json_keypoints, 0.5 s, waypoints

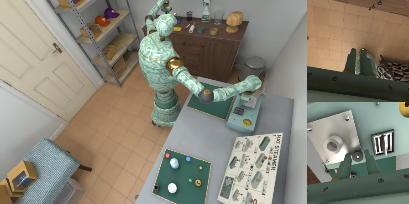R 411 -583 109, 0 0 -100, -78 -62 0, 31. L 364 659 233, -1 0 -100, 62 -78 -1, 11. Base. Camera -218 -971 1072, 4 58 -81, 92 -33 -19
{"right": {"points": [411.2, -582.8, 228.8, 431.1, -567.5, 108.7, 391.2, -599.3, 108.9]}, "left": {"points": [365.1, 658.8, 353.3, 373.5, 647.3, 233.1, 354.4, 671.4, 233.4]}, "base": [0.0, 0.0, 0.000]}

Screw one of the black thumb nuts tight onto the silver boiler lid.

{"right": {"points": [411.3, -583.1, 228.6, 406.0, -558.7, 108.4, 416.2, -608.7, 108.7]}, "left": {"points": [365.2, 658.9, 353.2, 373.6, 647.3, 233.1, 354.5, 671.4, 233.3]}, "base": [-0.1, 0.0, 0.000]}
